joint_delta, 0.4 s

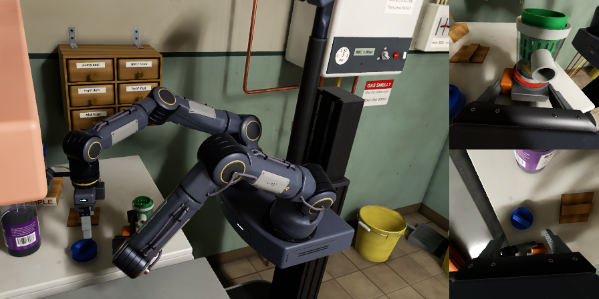R joints -12 72 37 40 -52 88 -130, 622 14 101, -1 0 -100, -22 -98 0, 89. L joints -4 63 -14 79 51 75 39, 493 24 18, -28 -84 -47, -95 32 0, 93. Torso joints 514. Base. Camera 723 897 765, -43 -79 -44, -90 43 10

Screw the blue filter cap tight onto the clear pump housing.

R497543498450483491375500 L498499499501498498501490 B500500500
